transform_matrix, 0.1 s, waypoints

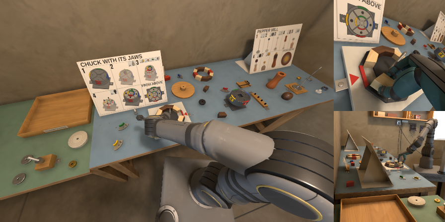R 319 215 908, 14 20 -97, 84 -54 1, 19, tips 12 22 104, 15 54 105, 3 54 105. Base. Camera 12 165 1430, 59 5 -81, 8 -100 0
matrix: 0.518 0.845 0.136 0.319 0.819 -0.535 0.205 0.215 0.246 0.005 -0.969 0.908; gripper: 0.019; thumb: 0.012 0.022 0.104; index: 0.015 0.054 0.105; middle: 0.003 0.054 0.105
base: 0.000 0.000 0.000

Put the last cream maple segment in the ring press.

matrix: 0.492 0.838 0.235 0.322 0.829 -0.533 0.168 0.215 0.266 0.112 -0.957 0.899; gripper: 0.004; thumb: 0.014 0.048 0.094; index: 0.017 0.037 0.099; middle: 0.004 0.045 0.101
